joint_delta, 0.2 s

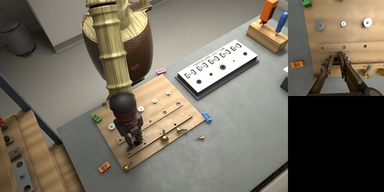R joints 18 32 25 86 0 37 -24, 617 -188 30, 0 0 -100, -10 99 0, 23. Torso joints 256. Base. Camera 1026 -256 891, -55 19 -81, 45 89 -9

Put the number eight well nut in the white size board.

R500500500500500500500477 B500500500
